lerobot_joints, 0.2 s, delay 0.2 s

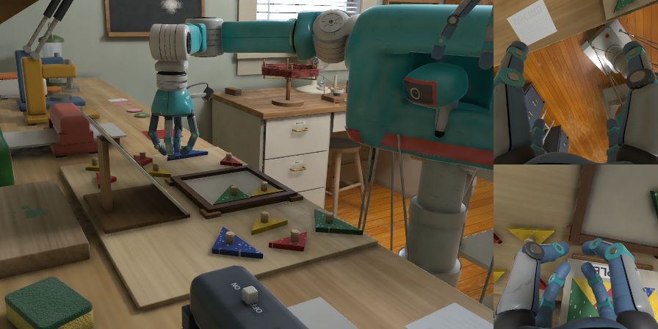R joints 43 81 -39 106 88 -92 2, 416 -436 83, -1 1 -100, 86 51 0, 25, tips 0 -19 123, 19 0 123, 0 19 123, -19 0 123. L joints 108 50 -67 95 -65 103 -17, 413 126 316, 0 0 -100, 0 -100 0, 126, tips 0 73 123, 73 0 123, 0 -73 123, -73 0 123. Torso joints 460. Base. Camera 1102 227 368, -78 -54 -31, -58 81 3
{"right_j1.pos": 43.4, "right_j2.pos": 81.3, "right_j3.pos": -39.1, "right_j4.pos": 105.6, "right_j5.pos": 88.4, "right_j6.pos": -91.7, "right_j7.pos": 2.4, "right_grip.pos": 20, "right_thumb_x.pos": 0.0, "right_thumb_y.pos": -19.3, "right_thumb_z.pos": 122.9, "right_index_x.pos": 19.1, "right_index_y.pos": 0.0, "right_index_z.pos": 123.3, "right_middle_x.pos": 0.0, "right_middle_y.pos": 19.0, "right_middle_z.pos": 122.9, "right_ring_x.pos": -18.7, "right_ring_y.pos": 0.0, "right_ring_z.pos": 122.8, "left_j1.pos": 108.0, "left_j2.pos": 49.8, "left_j3.pos": -67.2, "left_j4.pos": 95.3, "left_j5.pos": -64.7, "left_j6.pos": 103.0, "left_j7.pos": -16.7, "left_grip.pos": 100, "left_thumb_x.pos": 0.0, "left_thumb_y.pos": 72.7, "left_thumb_z.pos": 123.1, "left_index_x.pos": 72.8, "left_index_y.pos": 0.0, "left_index_z.pos": 123.1, "left_middle_x.pos": 0.0, "left_middle_y.pos": -72.8, "left_middle_z.pos": 123.1, "left_ring_x.pos": -72.8, "left_ring_y.pos": 0.0, "left_ring_z.pos": 123.1, "t1.pos": 460.5, "forward.pos": 0.0, "left.pos": 0.0, "turn_left.pos": 0.0}

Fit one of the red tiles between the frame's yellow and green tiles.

{"right_j1.pos": 46.4, "right_j2.pos": 78.5, "right_j3.pos": -40.2, "right_j4.pos": 83.1, "right_j5.pos": 86.2, "right_j6.pos": -92.4, "right_j7.pos": -28.2, "right_grip.pos": 20, "right_thumb_x.pos": 0.0, "right_thumb_y.pos": -18.7, "right_thumb_z.pos": 123.0, "right_index_x.pos": 19.4, "right_index_y.pos": 0.0, "right_index_z.pos": 123.5, "right_middle_x.pos": 0.0, "right_middle_y.pos": 19.0, "right_middle_z.pos": 122.8, "right_ring_x.pos": -18.9, "right_ring_y.pos": 0.0, "right_ring_z.pos": 122.8, "left_j1.pos": 108.0, "left_j2.pos": 49.7, "left_j3.pos": -67.2, "left_j4.pos": 95.2, "left_j5.pos": -64.7, "left_j6.pos": 103.0, "left_j7.pos": -16.8, "left_grip.pos": 100, "left_thumb_x.pos": 0.0, "left_thumb_y.pos": 72.7, "left_thumb_z.pos": 123.1, "left_index_x.pos": 72.8, "left_index_y.pos": 0.0, "left_index_z.pos": 123.1, "left_middle_x.pos": 0.0, "left_middle_y.pos": -72.8, "left_middle_z.pos": 123.1, "left_ring_x.pos": -72.8, "left_ring_y.pos": 0.0, "left_ring_z.pos": 123.1, "t1.pos": 460.5, "forward.pos": 0.0, "left.pos": 0.0, "turn_left.pos": 0.0}
